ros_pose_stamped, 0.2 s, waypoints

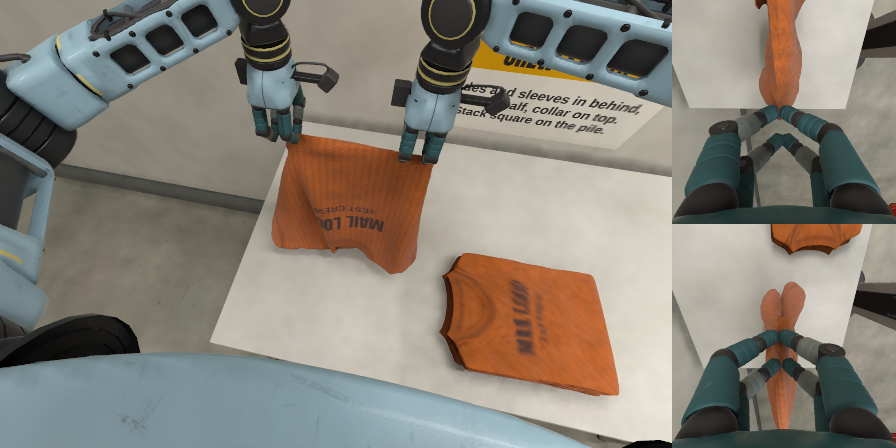R 479 -42 1211, 0 0 -100, -100 1 0, 0, tips 18 -13 130, 19 2 130, -19 5 131, -19 -12 130. L 480 177 1212, 0 1 -100, -100 1 0, 0, tips 19 2 130, 19 -12 130, -19 -7 132, -19 4 132. Base. Head 12 60. Camera 120 14 1585, 48 10 -87, 20 -98 0
right_pose: {position: {x: 0.4792, y: -0.0419, z: 1.2108}, orientation: {x: 0.705, y: -0.710, z: 0.000, w: 0.001}}
right_gripper: {position: 0.0000}
right_thumb: {thumb_x: 0.0185, thumb_y: -0.0127, thumb_z: 0.1300}
right_index: {index_x: 0.0186, index_y: 0.0017, index_z: 0.1300}
right_middle: {middle_x: -0.0186, middle_y: 0.0050, middle_z: 0.1306}
right_ring: {ring_x: -0.0186, ring_y: -0.0115, ring_z: 0.1304}
left_pose: {position: {x: 0.4798, y: 0.1770, z: 1.2116}, orientation: {x: -0.703, y: 0.711, z: 0.001, w: 0.003}}
left_gripper: {position: 0.0000}
left_thumb: {thumb_x: 0.0186, thumb_y: 0.0023, thumb_z: 0.1304}
left_index: {index_x: 0.0186, index_y: -0.0125, index_z: 0.1304}
left_middle: {middle_x: -0.0186, middle_y: -0.0066, middle_z: 0.1322}
left_ring: {ring_x: -0.0186, ring_y: 0.0037, ring_z: 0.1320}
base: {forward: 0.0000, left: 0.0000, turn_left: 0.000}
head: {pan: 0.202, tilt: 1.051}

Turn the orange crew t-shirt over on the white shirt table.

right_pose: {position: {x: 0.4969, y: -0.0421, z: 1.2114}, orientation: {x: 0.704, y: -0.710, z: 0.014, w: -0.016}}
right_thumb: {thumb_x: 0.0186, thumb_y: -0.0018, thumb_z: 0.1258}
right_index: {index_x: 0.0186, index_y: -0.0158, index_z: 0.1198}
right_middle: {middle_x: -0.0186, middle_y: -0.0134, middle_z: 0.1202}
right_ring: {ring_x: -0.0186, ring_y: 0.0071, ring_z: 0.1215}
left_pose: {position: {x: 0.4970, y: 0.1766, z: 1.2124}, orientation: {x: -0.703, y: 0.711, z: -0.014, w: 0.017}}
left_thumb: {thumb_x: 0.0186, thumb_y: -0.0097, thumb_z: 0.1239}
left_index: {index_x: 0.0186, index_y: 0.0062, index_z: 0.1218}
left_middle: {middle_x: -0.0186, middle_y: 0.0165, middle_z: 0.1194}
left_ring: {ring_x: -0.0186, ring_y: -0.0185, ring_z: 0.1189}
head: {pan: 0.201, tilt: 1.051}
